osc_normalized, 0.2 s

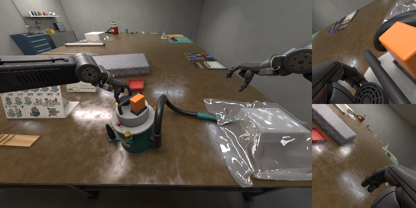R 548 -345 352, 26 5 -97, 95 19 26, 72, tips 13 -3 104, 20 81 105, 5 81 105, -9 34 56, -18 33 50. L 525 146 274, 0 0 -100, -81 59 0, 49, tips 13 -9 105, 20 -71 105, 5 -71 105, -9 -36 47, -18 -35 43. Base. Head 0 40. Camera 139 -1 573, 76 0 -65, 0 -100 0

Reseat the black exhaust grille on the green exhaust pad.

[0.000, 0.000, 0.000, 0.000, 0.000, 0.000, -0.79, 0.000, 0.000, 0.000, 0.000, 0.000, 0.000, 0.000, 0.000, 0.000, 0.000, 0.000, 0.000, 0.000, 0.000, 0.000, -0.001, 0.002, 0.006, 0.003, -0.006, 0.000, 0.14, 0.000, 0.000, 0.000, 0.000, 0.000, 0.000, 0.000, 0.000, 0.000, 0.000, 0.000, 0.000, 0.000, 0.000, 0.000, 0.000, 0.000, 0.000, 0.000, 0.000]
